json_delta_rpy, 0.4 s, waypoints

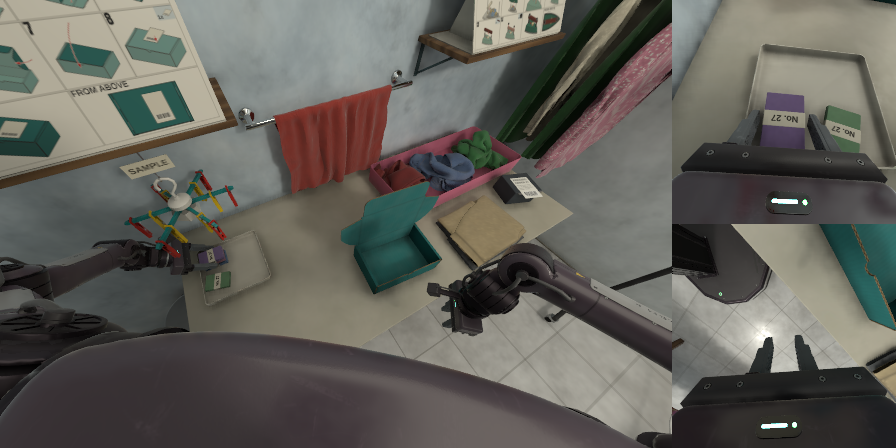R 313 -256 127, 0 1 -100, 100 -3 0, 30. L 405 518 32, 44 -60 -67, -80 -61 1, 69. Base. Head 10 55. Camera 125 14 762, 56 10 -82, 17 -99 0

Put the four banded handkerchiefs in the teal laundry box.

{"right": {"position": {"x": 0.1, "y": 0.0, "z": 0.1}, "rotation": {"roll": 0.1, "pitch": 0.0, "yaw": 0.0}}, "left": {"position": {"x": 0.2, "y": -0.2, "z": -11.0}, "rotation": {"roll": 0.1, "pitch": 0.0, "yaw": 0.0}, "grip": 0.42}, "base": {"forward": 0.0, "left": -0.1, "turn_left": 0.0}, "head": {"pan": -0.1, "tilt": 0.0}}
